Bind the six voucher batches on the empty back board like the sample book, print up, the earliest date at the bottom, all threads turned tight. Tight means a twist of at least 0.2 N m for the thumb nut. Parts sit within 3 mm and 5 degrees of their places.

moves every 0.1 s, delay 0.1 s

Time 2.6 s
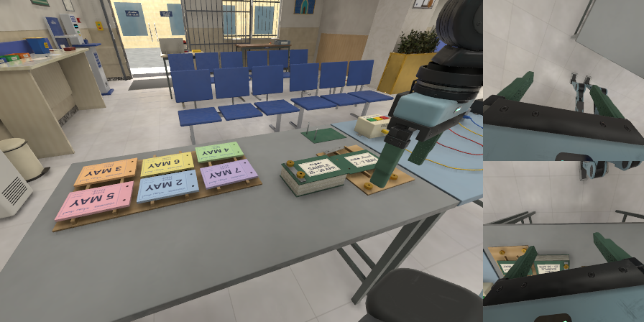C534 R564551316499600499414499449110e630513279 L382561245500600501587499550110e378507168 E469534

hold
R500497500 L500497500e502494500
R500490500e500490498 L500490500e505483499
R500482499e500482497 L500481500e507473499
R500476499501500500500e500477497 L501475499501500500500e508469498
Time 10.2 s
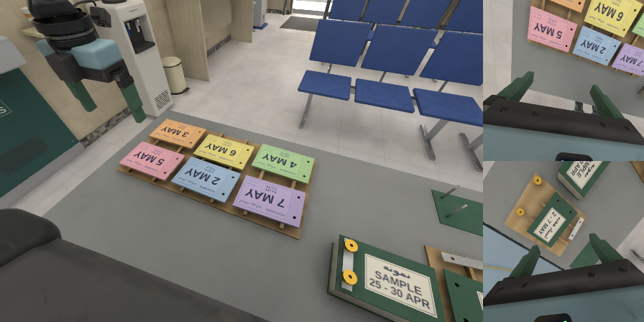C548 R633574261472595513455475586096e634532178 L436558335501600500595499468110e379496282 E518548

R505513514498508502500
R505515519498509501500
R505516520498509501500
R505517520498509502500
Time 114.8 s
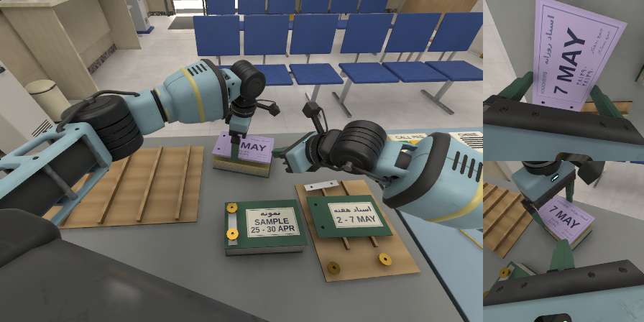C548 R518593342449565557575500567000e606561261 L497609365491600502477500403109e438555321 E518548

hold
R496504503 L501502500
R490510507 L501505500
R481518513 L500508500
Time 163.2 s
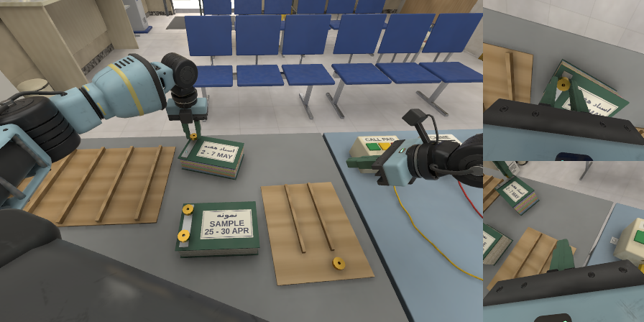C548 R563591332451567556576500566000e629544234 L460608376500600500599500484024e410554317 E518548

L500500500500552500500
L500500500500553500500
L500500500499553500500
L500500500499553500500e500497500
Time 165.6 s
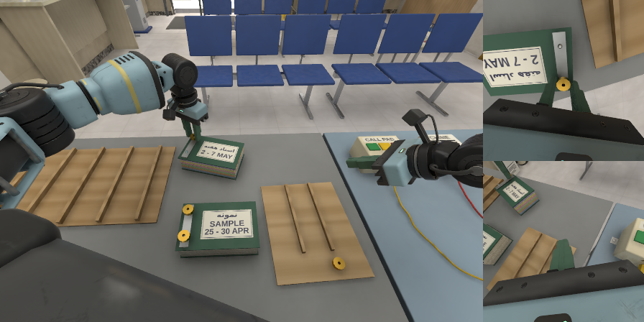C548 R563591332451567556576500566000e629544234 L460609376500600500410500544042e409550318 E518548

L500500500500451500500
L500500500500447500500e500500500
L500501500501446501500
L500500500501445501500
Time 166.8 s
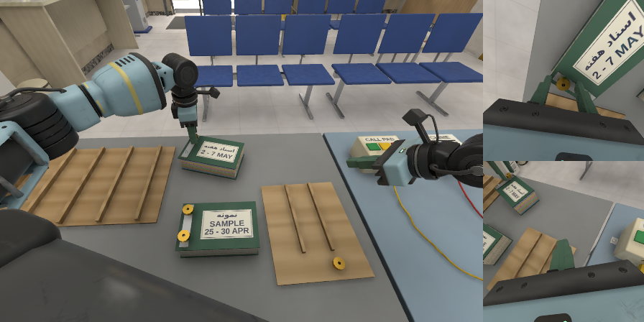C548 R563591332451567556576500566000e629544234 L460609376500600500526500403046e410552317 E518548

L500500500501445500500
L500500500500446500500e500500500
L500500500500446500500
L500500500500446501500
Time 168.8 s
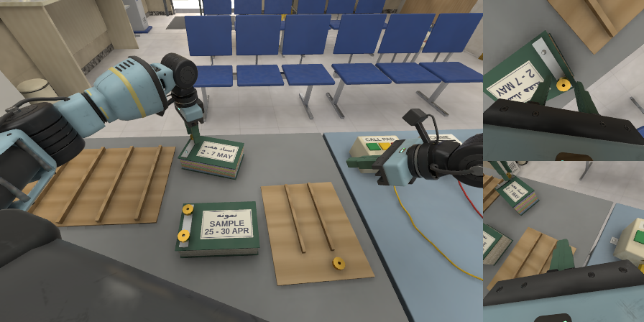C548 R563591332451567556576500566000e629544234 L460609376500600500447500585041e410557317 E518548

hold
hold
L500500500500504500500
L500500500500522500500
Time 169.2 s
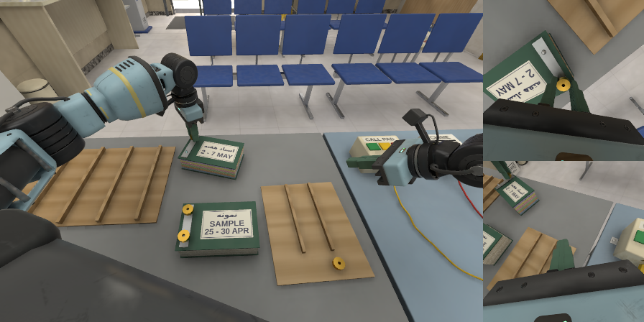C548 R563591332451567556576500566000e629544234 L460609376500600500449500586025e410557317 E518548

L500500500500542500495
L500500500500551499500e499495501
L500500500499552499500
L500500500499553500500
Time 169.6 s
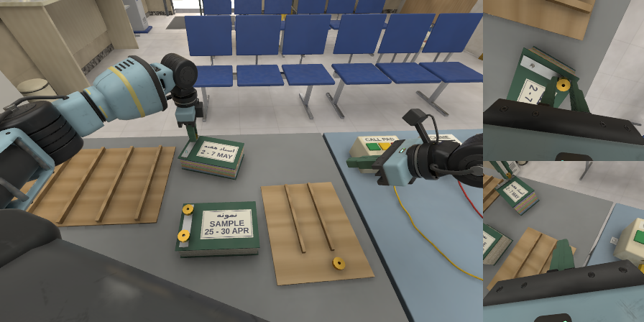C548 R563591332451567556576500566000e629544234 L460609376500600500515500599025e410555317 E518548

L500500500499553500500
L500500500499552500500e501497501
L500500500499552500500
L500500499499553500500
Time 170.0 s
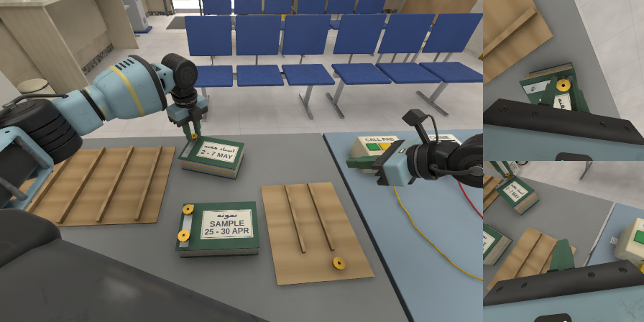C548 R563591332451567556576500566000e629544234 L460609376500600500581500559025e410555317 E518548

L500500499499553500500e499496500
L500500499499553500500
L500500499499553500500
L500500499499553500500
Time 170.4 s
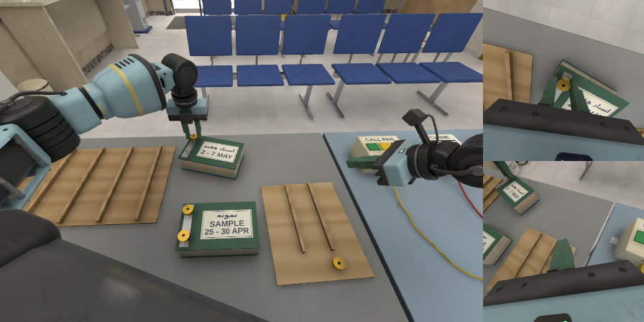C548 R563591332451567556576500566000e629544234 L460609376500600500600500494025e410554317 E518548

L500500500499552500500e500496500
L500500500499552500500
L500500500499553500500
L500500500499553499500
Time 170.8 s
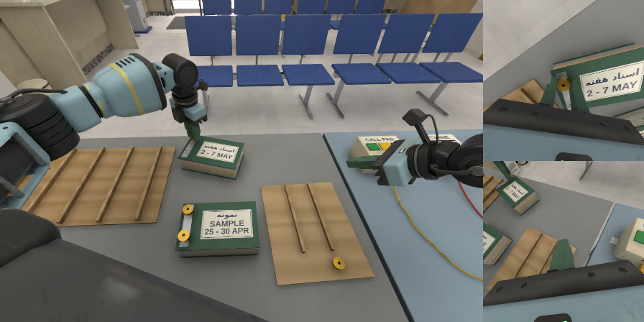C548 R563591332451567556576500566000e629544234 L460609376500600500567500426025e410553318 E518548

L499500500499553499500e499497500
L499500500500553499500
L499500500500552500500
L499500500500552500500
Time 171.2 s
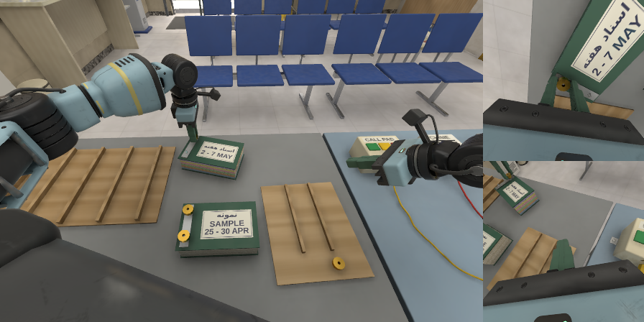C548 R563591332451567556576500566000e629544234 L460609376500600500484500401025e409552317 E518548

L499500500500553500500e500496501
L499500500500553500500
L499500501500553500500
L500500501499553500500
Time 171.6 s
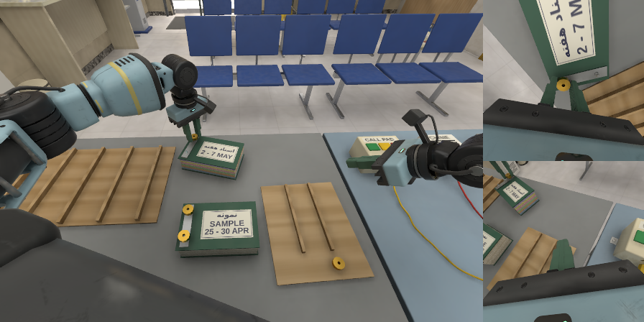C548 R563591332451567556576500566000e629544234 L460609376500600500419500441025e409552318 E518548

L500500501499553500500
L500500500500552500500e499496500
L500500500500553500500
L500500500500553500500
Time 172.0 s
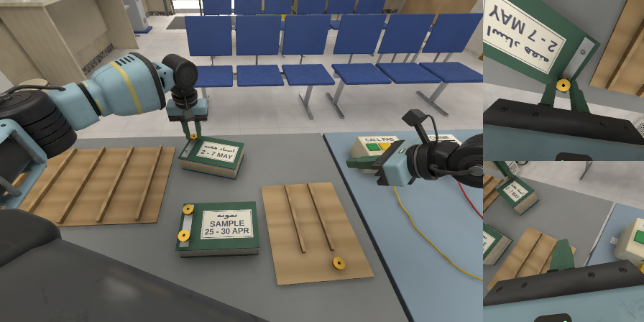C548 R563591332451567556576500566000e629544234 L460609376500600500401500516025e409551318 E518548

L500500500500549500500
L500500500500531500500
L500500500500512500500
hold
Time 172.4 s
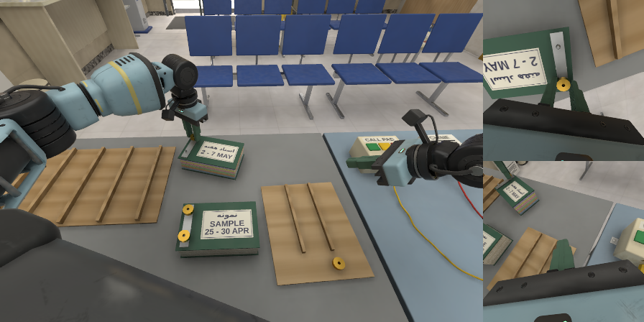C548 R563591332451567556576500566000e629544234 L460609376500600500419500559025e409551318 E518548

hold
R491502502 L501500500500488500521
R480504505 L501500500500474500500e500497500
R463507510 L500500500500461500500
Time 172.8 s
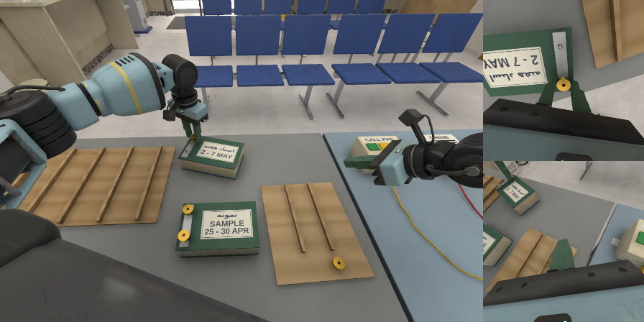C548 R559592333451567556575500566000e628544237 L460609376500600500410500544043e409551318 E518548

R450508514 L499500501500452500500
R441510515e472502541 L499500500500447500500
R439510516 L500500500501445500500
R439510516 L500500500501445501500e500499500
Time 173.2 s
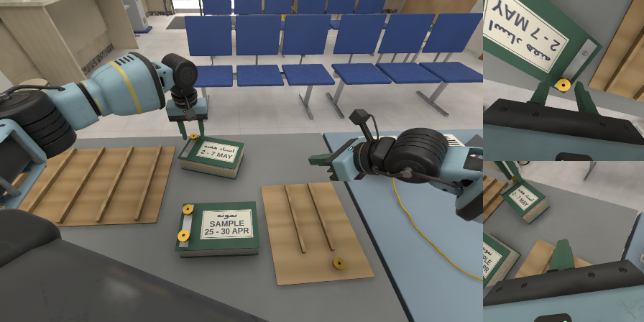C548 R535596339451567556575500566000e616546254 L460609376500600500405500469046e409551317 E518548

R439511515 L500500500500446500500
R438511516501500500500 L500500500500446500500
R439510516e452513532 L499501500500446500500
R439510516e450511528 L500500500500445500500
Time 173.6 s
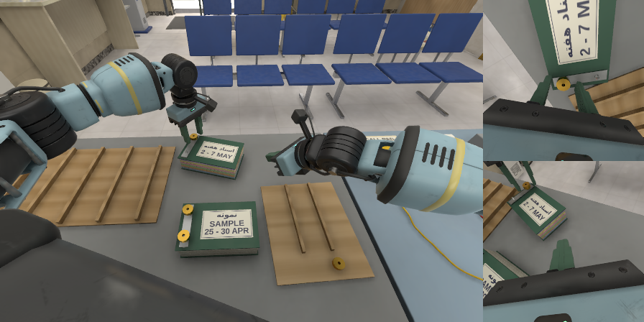C548 R509601345451567556575500566000e597552269 L460609376500600500457500410046e409552317 E518548

R442511515e449510524 L500499500500446500500
R452513512500500500500 L500500500500446501500
R466512509 L500500500501446501500e500500500
R482513505 L501500500501445501500
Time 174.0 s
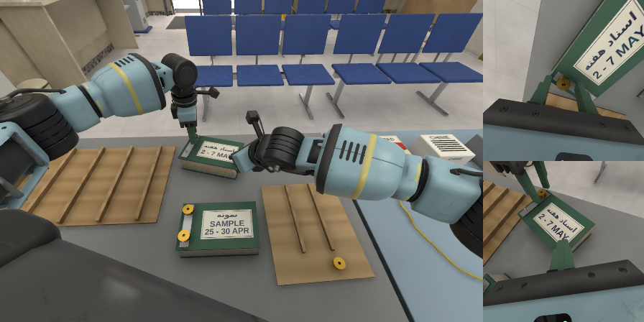C548 R488605351451567556575500566000e579556277 L460609376500600500535500406046e410552317 E518548

R493513502 L501500500500445500500
R499511500 L501500499500445500500e500501500
R500508500 L500500500500446500500
R501506500 L500500500501446500500
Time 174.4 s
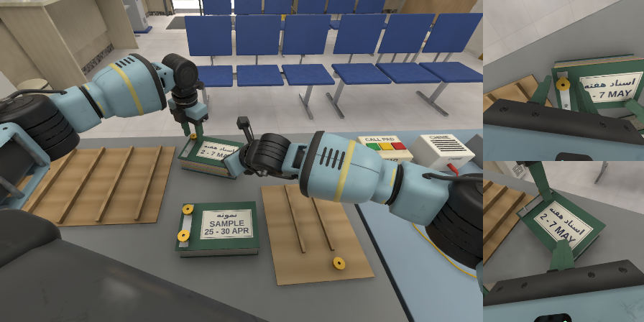C548 R485609351451566556575500566000e576559278 L460609376500600500592500462046e410553318 E518548

L500501500500445500500
R502507500 L500500500500446500500e500500500
L500500501500446500500
L500500501501446501500
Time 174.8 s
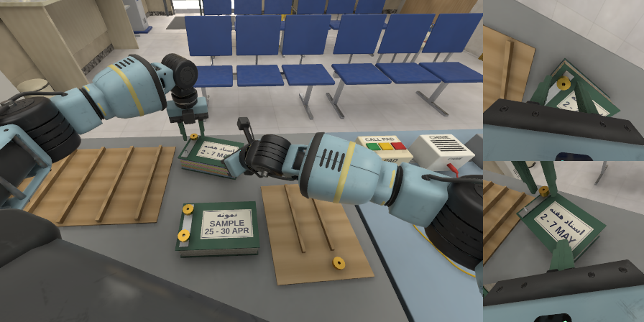C548 R486609352450566557575500566000e576559278 L460609376500600500591500541046e410554318 E518548

L500501500500445501500
L500501500500445500500e500501500
L499500501501446500500
L500500501501446500500
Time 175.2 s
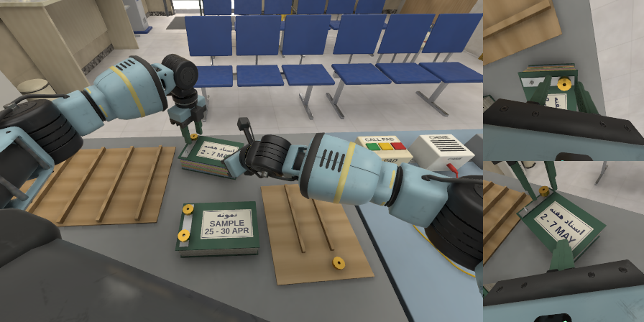C548 R486609352450566557575500566000e576559278 L460609376500600500533500594046e410555317 E518548

L500501501500446500500
L500500501500446500500e501500501
L500500500500449501464
L500500500500468501500
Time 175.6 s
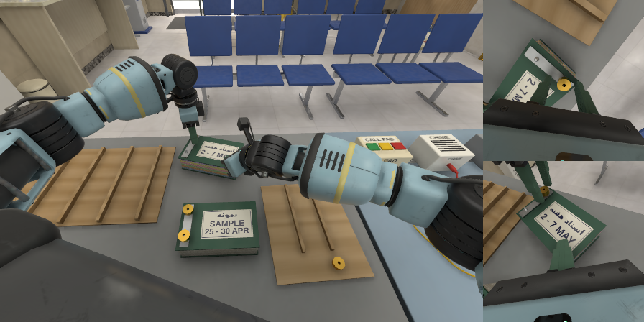C548 R486609352450566557575500566000e576559278 L460609376500600500456500590042e410556317 E518548

L500501500500488500500
L500501501
hold
hold
L501501501500504500500
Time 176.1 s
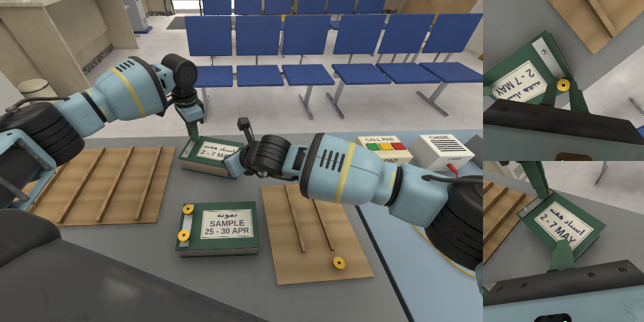C548 R486609352450566557575500566000e576559278 L460609376500600500446500584023e410556317 E518548

L501501501500522500500
L501501501500542499500
L501501500500551499500
L501501500499553499500e499495501
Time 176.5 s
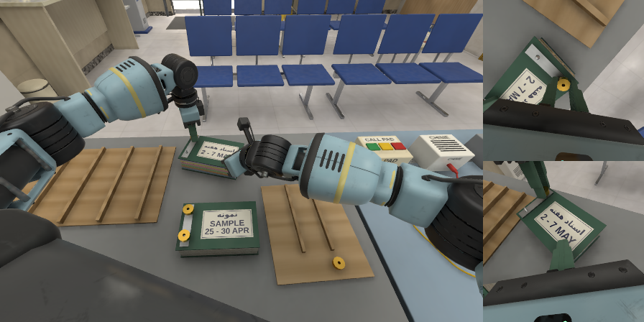C548 R486609352450566557575500566000e576559278 L460609376500600500485500599023e410556317 E518548

L501501500499553500500
L501501500499552500500
L501501500499553500500
L501501500499553500500
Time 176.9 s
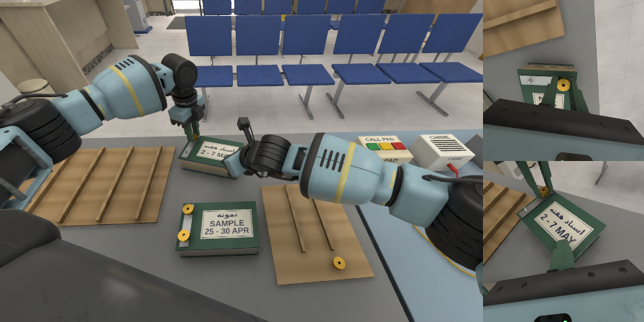C548 R486609351450566557575500566000e576559278 L460609376500600501551500586023e410555317 E518548

L501501500498553500500e502495501
L501501500498553500500
L500501500499553500500
L500501500499552500500
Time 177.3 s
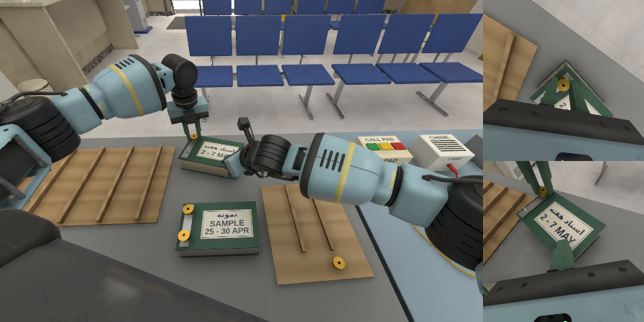C548 R486609352450566557575500566000e576559278 L460609376500600501599500514023e410554318 E518548

R501506500 L500501500499552500500
L500500500499553500500e500496501
L500500500499553500500
L500501500499552500500
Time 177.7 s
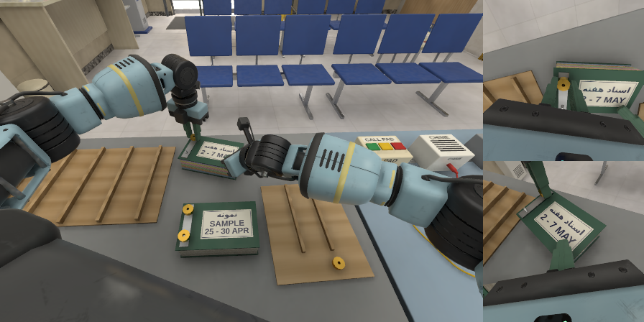C548 R485609352450566557575500566000e576559278 L460609376500600501580500440023e409553318 E518548

L500501500499553500500
L500501500499553500500e501496501
L499500500499552500500
L499500500499552500500
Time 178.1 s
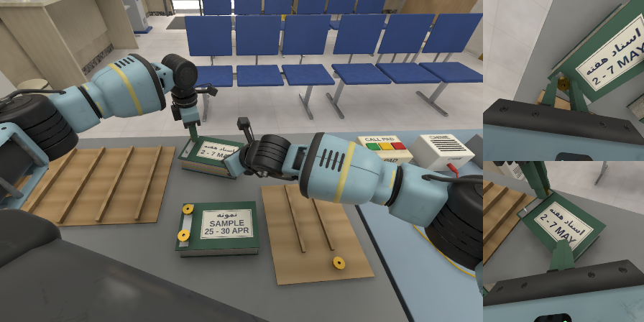C548 R486609352450566557575500566000e576559278 L460609376500600501514501401023e409552318 E518548

L499500500499553500500
L499500501499553500500
L500500501499553501500e502496501
L500500501499552501500
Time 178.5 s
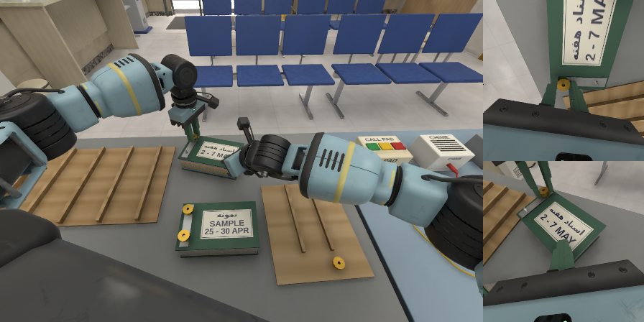C548 R485609352450566557575500566000e576559278 L460609376501600501440501420023e409552318 E518548

L500500501499552500500
L500500501499553500500
L500500501500553500500e501496501
L500500501500553500500
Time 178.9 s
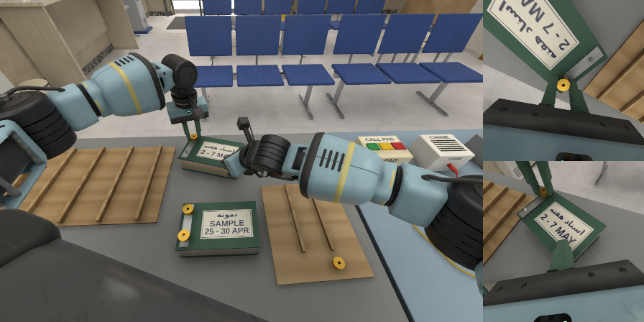C548 R485609352450566557575500566000e576559278 L460609376500600500401500486023e409551318 E518548

L500500501499553500500
L500500501499549500500
L500500501500531500500
hold
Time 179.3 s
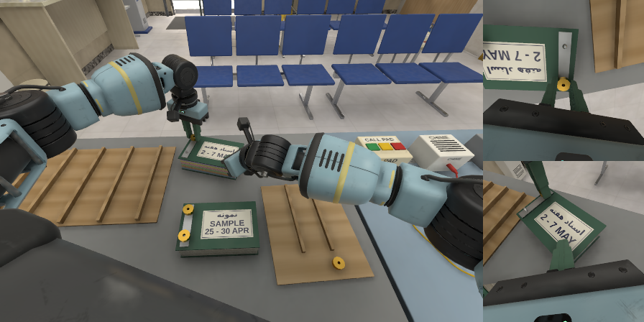C548 R486609352450566557575500566000e576559278 L460609376500600500417500555023e410551318 E518548

hold
hold
L501500501500489500523
L501500501500475500500e500498500
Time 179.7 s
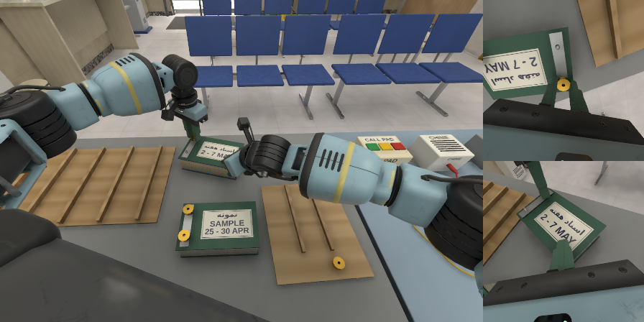C548 R486609352450566557575500566000e576559278 L460609376500600500418500557024e410551318 E518548

L500501500500461500500
L499501500500450500500
L499501501500445500500e500500500
L500501501501444501500
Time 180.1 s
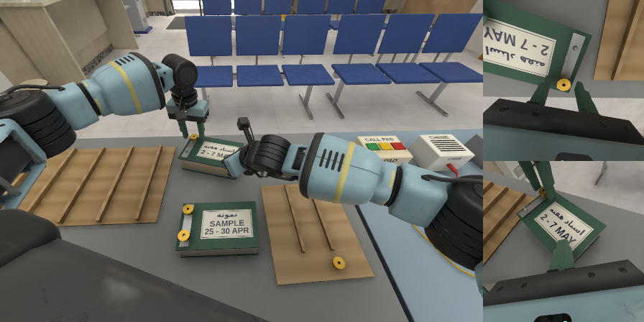C548 R485609352450566557575500566000e576559278 L460609376501600500400501498046e409551318 E518548

L500500501501444501500
L500501500500444500500
L500501500500444500500e500500500
L500501500500444500500
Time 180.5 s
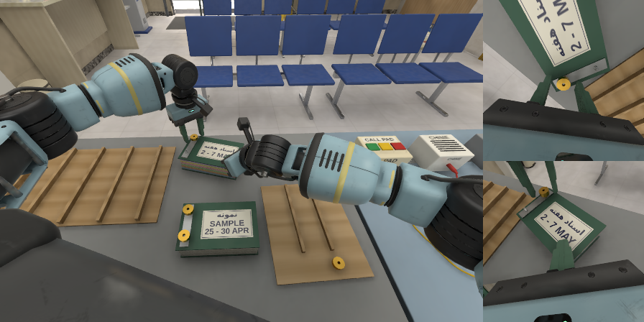C548 R485609352450566557575500566000e576559278 L460609376500600500427500432046e409552318 E518548

L500500501500445500500
L500501501500444501500
L500500501500444501500e501500500
L500501500500444500500
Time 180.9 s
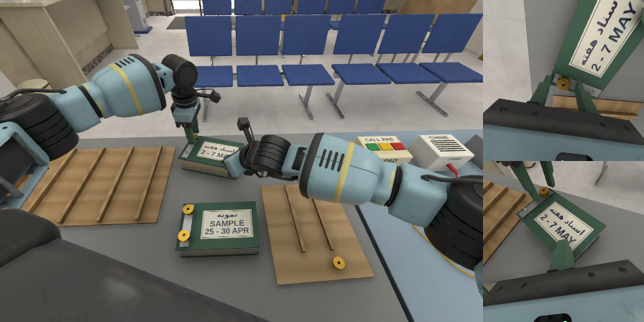C548 R486610352450566557575500566000e576559278 L460609376500600500512500401046e410553318 E518548

L500500500501444500500
L500501500500444500500e500501500
L500500501500445500500
L500500501500445500500
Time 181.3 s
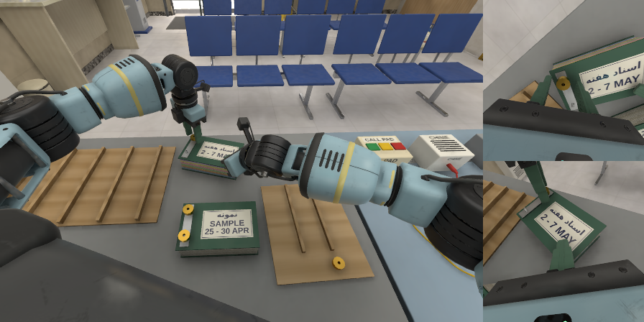C548 R486609352450566557575500566000e576559278 L460609376500600500581500442046e410553318 E518548

L500501500500444501500
L500501500500444501500e500501500
L501501501501444500500
L500500501501444500500
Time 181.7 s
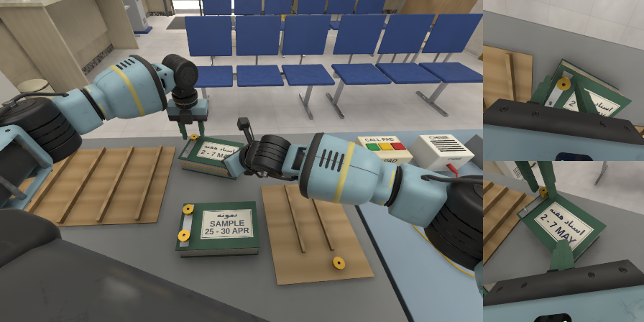C548 R485609352450566557575500566000e576559278 L460609376500600500599500511046e410554318 E518548

L500500501500444500500e501501500
L500501500500448500500
L500501500500468500500
L500501500500489500500
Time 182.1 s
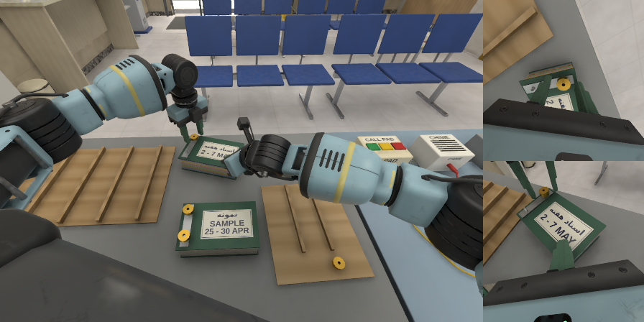C548 R486609352450566557575500566000e576559278 L460609376500600500555500583046e410555317 E518548

L500500501500498500500
L500500501500500500464
hold
hold
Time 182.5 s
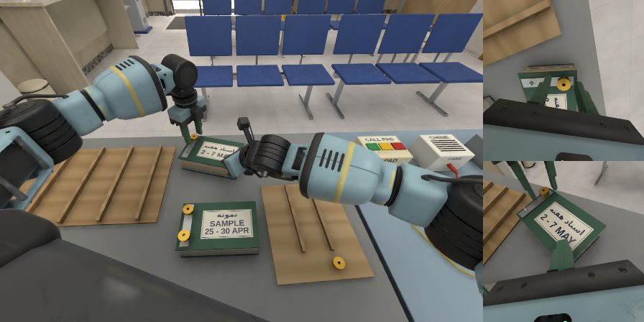C548 R485609352450566557575500566000e576559278 L460609376500600500552500586045e410555317 E518548

hold
hold
hold
L500501500500504500500
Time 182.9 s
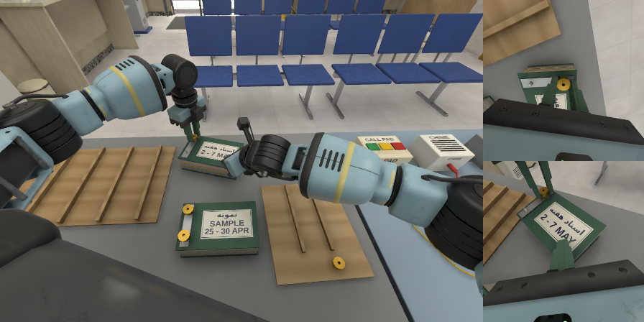C548 R485609352450566557575500566000e576559278 L460609376500600500552500585023e410555317 E518548

L500501500500522500500
L500501500500543500500
L500501501499553500500e500496500
L500501501499554500500
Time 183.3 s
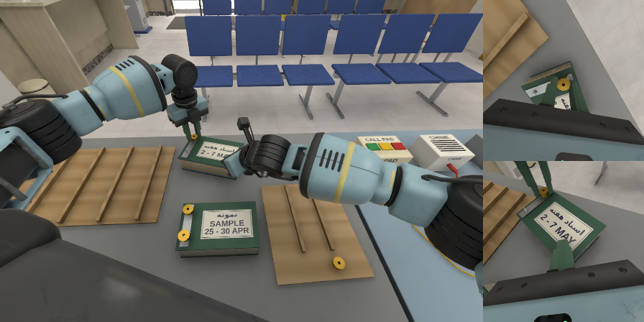C548 R485609352450566557575500566000e576559278 L460609376500600500588500548023e410554318 E518548

L500501501499554500500
L500501501499555500500
L500501501500554500500e499496500
L500501501500554500500
